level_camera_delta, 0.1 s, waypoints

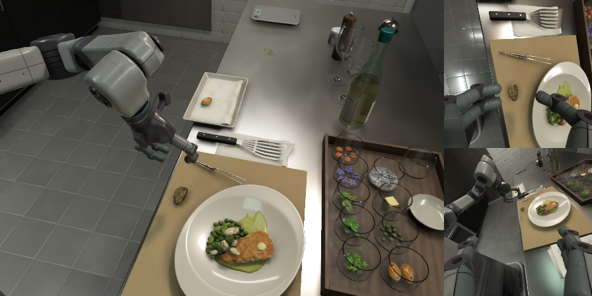R -127 374 62, 4 49 87, 89 38 -25, 126, tips 0 -75 146, 12 74 147, -12 74 147. L -83 531 500, 36 92 15, 86 -27 -43, 50, tips 0 35 133, 12 -32 131, -12 -32 131. Camera 660, 2 70 71, 100 -3 0

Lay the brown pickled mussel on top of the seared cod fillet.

R500500501 L507529485496492500498t500499501i500502499m500502499
